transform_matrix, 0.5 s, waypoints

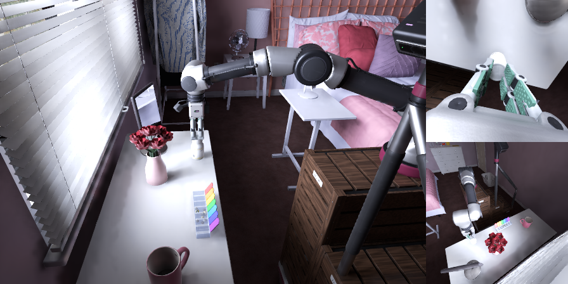R 499 659 119, 0 -1 -100, 100 -1 0, 25. Camera -438 691 667, 84 -9 -53, -10 -100 1
matrix: 0.012 1.000 0.000 0.499 1.000 -0.012 -0.006 0.659 -0.006 0.000 -1.000 0.119; gripper: 0.025

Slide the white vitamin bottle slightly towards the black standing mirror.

matrix: 0.013 1.000 -0.001 0.499 1.000 -0.013 -0.006 0.658 -0.006 -0.001 -1.000 0.122
